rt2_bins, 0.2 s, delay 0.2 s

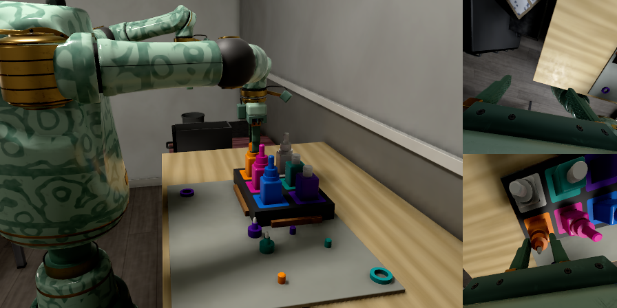R 491 69 134, 1 -1 -100, -14 -99 1, 37. L 367 458 254, 1 0 -100, 0 -100 0, 110. Base. Camera 196 -868 449, 22 92 -33, 97 -24 -2

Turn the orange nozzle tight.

0 128 128 128 127 128 214 170 128 128 128 128 128 128 0 128 128 128
